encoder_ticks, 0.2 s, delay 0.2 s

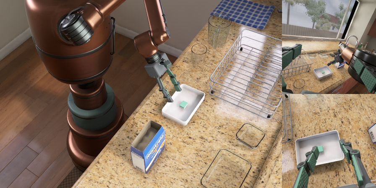R joints 118 -18 126 135 -66 -59 122, 413 -441 145, 36 -37 -86, -69 -72 2, 62. L joints 49 38 -1 105 -68 70 -28, 497 51 496, 8 -99 -7, -100 -8 3, 138. Torso joints 480. Camera 171 -1299 1235, 7 63 -77, 98 -19 -6
3389,1842,3484,3587,1295,1382,3431,62,2607,2478,2032,3243,1272,2840,1735,138,480

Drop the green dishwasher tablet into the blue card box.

3356,1824,3580,3470,1274,1430,3568,62,2602,2476,2032,3245,1272,2840,1732,138,483
